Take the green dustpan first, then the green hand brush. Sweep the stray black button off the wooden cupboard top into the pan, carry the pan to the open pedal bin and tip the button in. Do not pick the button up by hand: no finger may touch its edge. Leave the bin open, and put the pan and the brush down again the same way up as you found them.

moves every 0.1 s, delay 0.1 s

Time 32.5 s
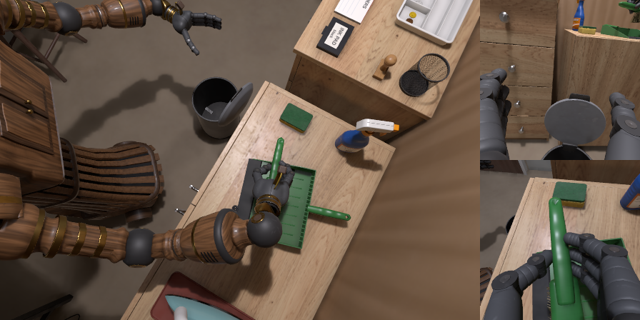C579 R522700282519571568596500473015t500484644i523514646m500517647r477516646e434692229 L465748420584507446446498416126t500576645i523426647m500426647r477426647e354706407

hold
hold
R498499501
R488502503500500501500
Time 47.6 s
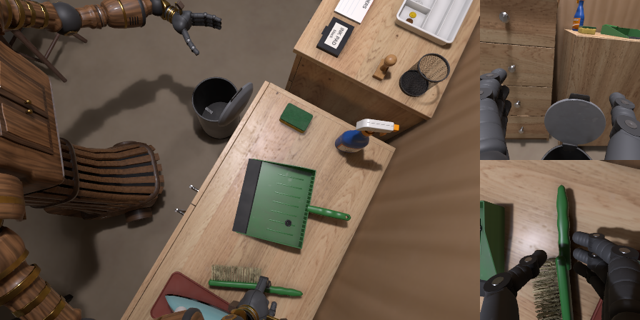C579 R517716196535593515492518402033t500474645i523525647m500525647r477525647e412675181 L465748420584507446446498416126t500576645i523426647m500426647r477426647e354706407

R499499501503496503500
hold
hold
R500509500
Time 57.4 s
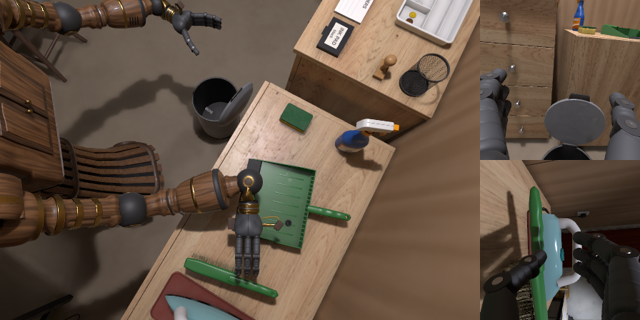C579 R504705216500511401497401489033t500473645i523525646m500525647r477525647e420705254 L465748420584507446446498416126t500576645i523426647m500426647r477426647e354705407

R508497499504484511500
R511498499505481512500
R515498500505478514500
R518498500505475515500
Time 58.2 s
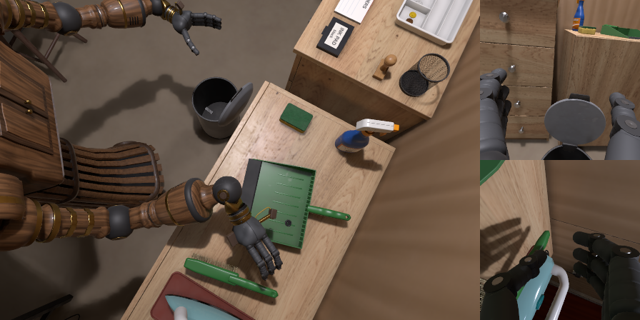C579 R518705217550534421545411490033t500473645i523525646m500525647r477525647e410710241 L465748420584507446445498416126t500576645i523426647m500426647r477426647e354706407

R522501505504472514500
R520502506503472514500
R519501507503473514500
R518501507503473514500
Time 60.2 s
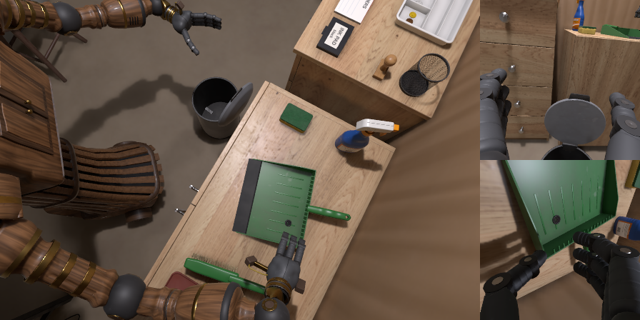C579 R532708228528580553524440577033t500473645i523525646m500525647r477525647e432680203 L465748420584507446446498416126t500576645i523426647m500426647r477426647e354706407

R496499500501495501500
hold
R499500500500500500500
hold
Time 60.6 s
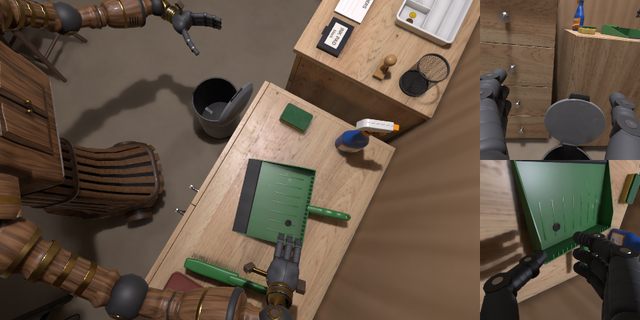C579 R530708228522579558518439577033t500473645i523525646m500525647r477525647e434678203 L465748420584507446446498416126t500576645i523426647m500426647r477426647e354706407

hold
R500511499
R500522500
R500527500
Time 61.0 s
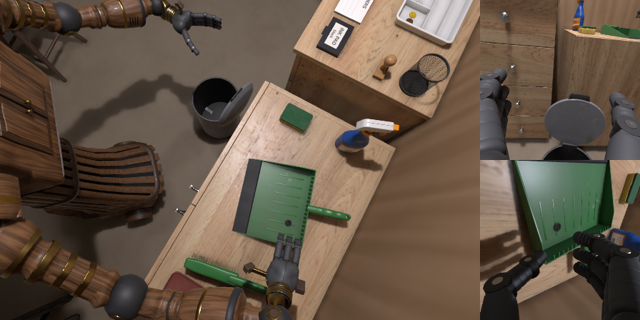C579 R530710228523579558518438577033t500473645i523525646m500525647r477525647e433679203 L465748420584507446446498416126t500576645i523426647m500426647r477426647e354705407

R500525500
R500522500
R499520500
R499517500
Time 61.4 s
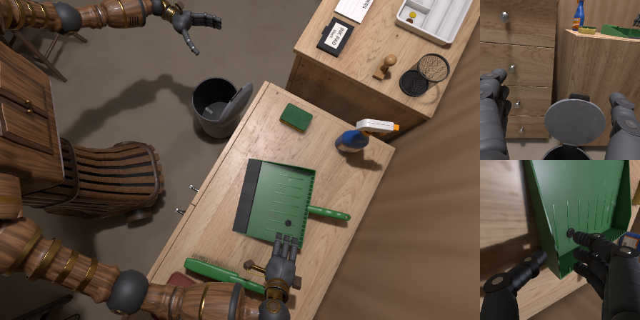C579 R530722228522578558518438577033t500473645i523525646m500525647r477525647e432682206 L465748420584507446446498416126t500576645i523426647m500426647r477426647e354706407

R500514500
R500507500
hold
Rt500499500
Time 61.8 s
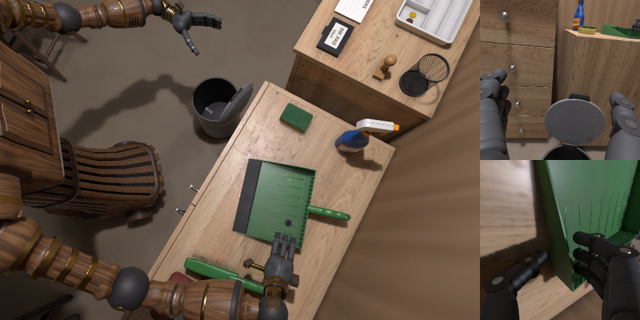C579 R530727228522578558518438577033t500474645i523525646m500525647r477525647e432682207 L465748420584507446446498416126t500576645i523426647m500426647r477426647e354706407

hold
Rt500505500i500496500m500496500r500496500
Rm500495500r500495500
Rt500505500i500496500m500495500r500495500
Rt500505500i500496500m500495500r500495500
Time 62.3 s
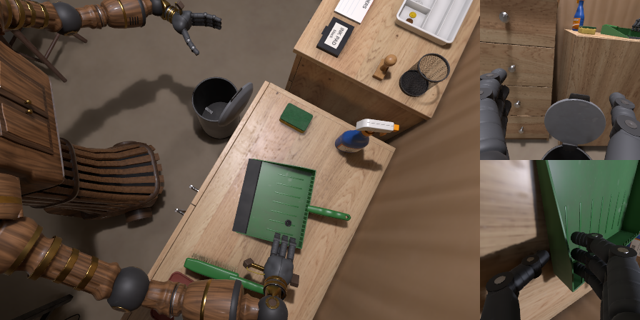C579 R530727228523579558518438577024t500478645i523522646m500520647r477520647e432683207 L465748420584507446446498416126t500576645i523426647m500426647r477426647e354706407

Rt500505500i500496500m500495500r500495500
Rt500505500i500496500m500495500r500495500
Rt500505500i500496500m500495500r500495500
Rt500505500i500496500m500495500r500495500
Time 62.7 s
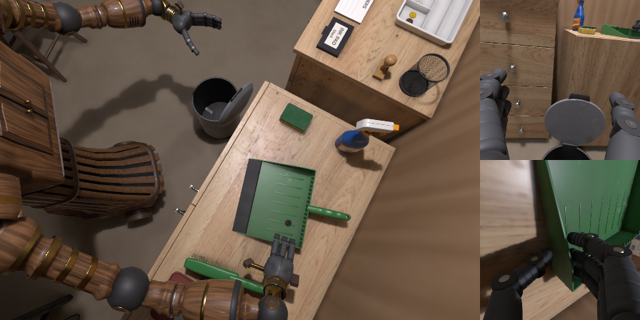C579 R530727228523579558518438577015t500483645i523518646m500515647r477516647e432683207 L465748420584507446446498416126t500576645i523426647m500426647r477426647e354706407

Rt500505500i500496500m500495500r500495500
Rt500505500i500495500m500495500r500499500
Rt500505500i500495500m500495500
Rt500505500i500495500m500497500
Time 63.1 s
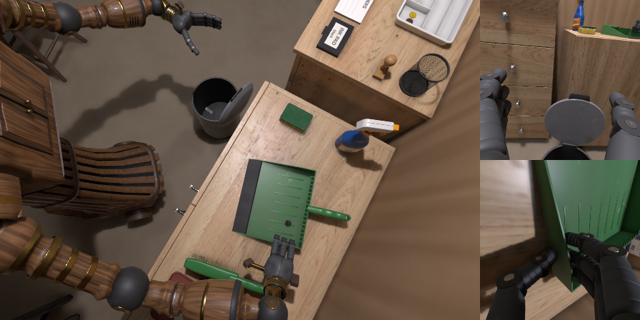C579 R530727228523579558518438577005t500488645i523513646m500511647r477513647e432683207 L465748420584507446446498416126t500576645i523426647m500426647r477426647e354706407

Rt500500499i500495500m500500499
Rt500499499i500495500
Rt500507497i500498499m500495498r500496499
Rt500518492i500493496m500489496r500490496
Rt500527485i500488494m500484494r500485494
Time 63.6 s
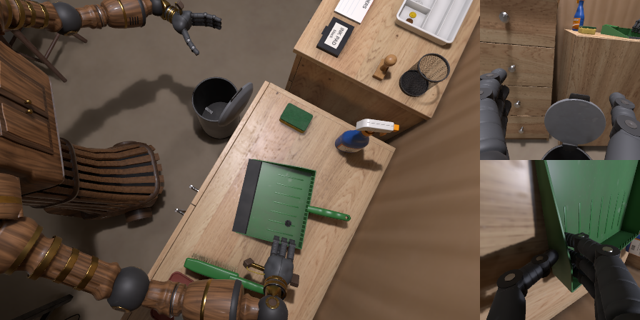C579 R530727228523579558518439577001t500491644i523508646m500509647r477511647e432683207 L465748420584507446446498416126t500576645i523426647m500426647r477426647e354706407

Rt500528483i500486493m500482492r500485493
Ri500485493r500484493
Rt500524485m500482491
Rt500524486i500485492
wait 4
R500498500
hold
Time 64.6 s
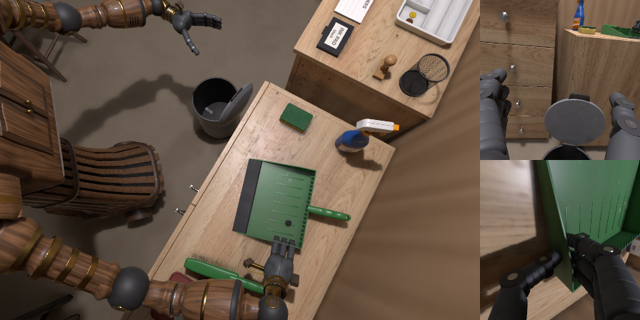C579 R530727228522579557518439577000t500494643i523508646m500509647r477511647e432683207 L465748420584507446446498416126t500576645i523426647m500426647r477426647e354706407

hold
Rt500523487i500484492m500481491r500483492
hold
R499497500 L500498500t500496500i500504500m500504500r500504500
R499486500502500500500 L500491501503503499500t500488500i500512500m500512500r500512500
R500475499504500499500 L500484502506506497500t500488500i500512500m500512500r500512500
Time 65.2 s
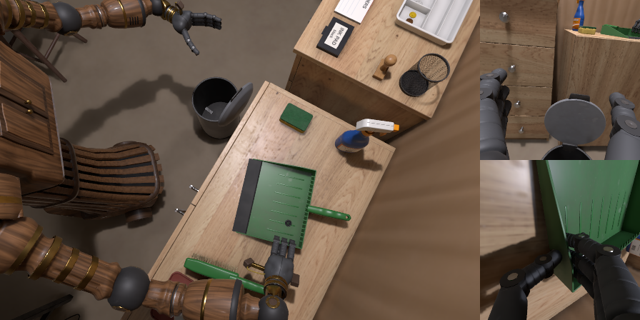C579 R530726228522579557518439577000t500494643i523508646m500509647r477511647e432682206 L465747420583507445445499416126t500573645i523429647m500429647r477429647e354705407

R500467499505500499500 L500476503509507496500t500490500i500511500m500511500r500511500
R499464501505499499500 L499471503511509495500t500493500i500511500m500511500r500511500
R498471508504495499500 L499468503512510494500t500494500i500511500m500511500r500511500
R497483518503490500500 L499465503512511494500t500494500i500511500m500511500r500511500
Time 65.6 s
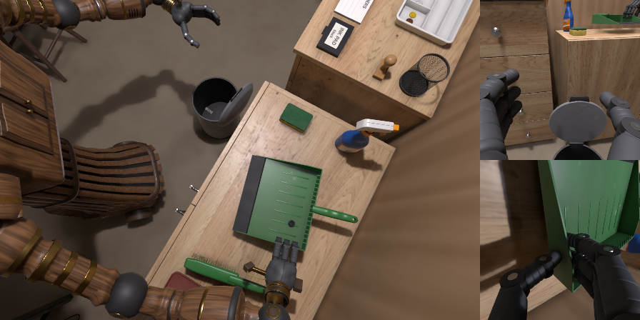C579 R530712229523575562516435574000t500494643i523509647m500509647r477511646e433679204 L465737421577511437436514425099t500561646i523445647m500445647r477445647e354702412

R496494530502485500500 L500464503513511494500t500493500i500511500m500511500r500511500
R495500540501483500500t500522488i500482491 L499464503514511494500t500492499i500511500m500511500r500511500
R494504546501482500500 L498464501514511494500t500491499i500511500m500511500r500511500
R493505550502482500500 L497463500513511494500t500490500i500512500m500512500r500512500
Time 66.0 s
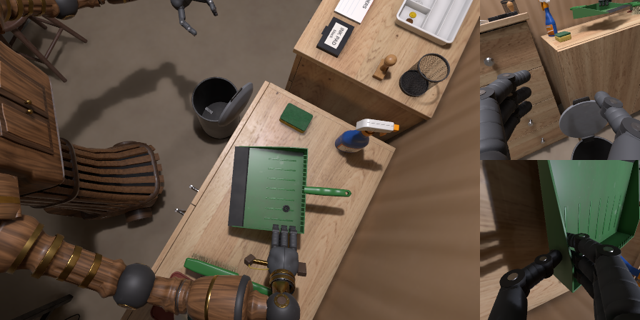C579 R528710243508575566499434575000t500494643i523509647m500509647r477511646e440679215 L465721422567518428427534441078t500553645i523458647m500458647r477458647e354697419

R491506551502483501500 L496465500513511495500t500490500i500512500m500512500r500512500
R491507551501484501500 L495466499514511495500t500490500i500512500m500512500r500512500
R490507551501484501500 L494467498514511494500t500490500i500506500m500506500r500506500
R488505551501485501500 L493469497513511494500t500489500i500506500m500506500r500506500
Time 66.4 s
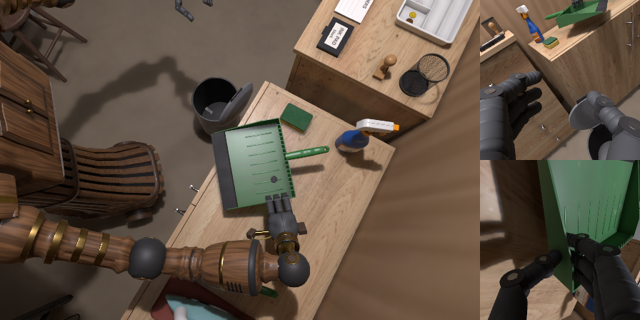C579 R524714265490574566480433572000t500494643i523509647m500509647r477511646e445679230 L463706421556529423422551463053t500542645i523472647m500472647r477472647e355691425

R487504551501486501500 L492472495513511494500t500488500
R486503551501487501500 L490475493513511494500t500488500
R485503550501488501500 L489479490513511494500t500496499i500503499m500503499r500503499
R484501550501488500500 L487484488514512494500t500489497i500507498m500507498r500507498
